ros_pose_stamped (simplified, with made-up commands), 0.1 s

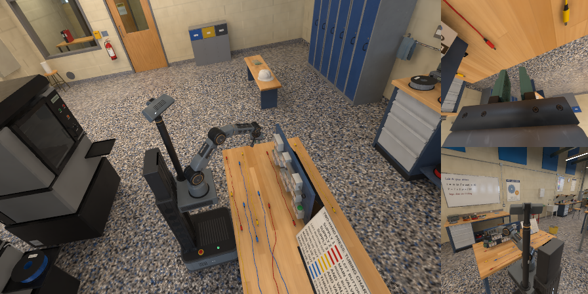R 600 267 156, 15 28 -95, -89 46 -1, 20. Base. Camera 216 -1064 1327, 4 76 -65, 97 -19 -15
pose: {position: {x: 0.6001, y: 0.2668, z: 0.1564}, orientation: {x: -0.515, y: 0.842, z: 0.081, w: 0.139}}
gripper: {position: 0.0199}
base: {forward: 0.0000, left: 0.0000, turn_left: 0.000}

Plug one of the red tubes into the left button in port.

pose: {position: {x: 0.6066, y: 0.2661, z: 0.1453}, orientation: {x: -0.529, y: 0.832, z: 0.085, w: 0.141}}
